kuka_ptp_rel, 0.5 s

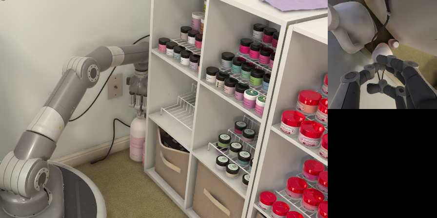R joints -58 56 -14 50 -14 88 135, 515 575 264, 1 1 -100, -41 -91 -1, 15, tips 0 -20 176, 30 -6 165, 0 19 177, -30 -23 136. Torso joints 33. Camera 202 -1035 1247, 22 83 -51, 97 -22 6

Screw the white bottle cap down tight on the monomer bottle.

PTP_REL {A1 -1.75, A2 0.22, A3 -3.77, A4 0.30, A5 2.95, A6 -0.03, A7 16.25}
GRIP(0.1)
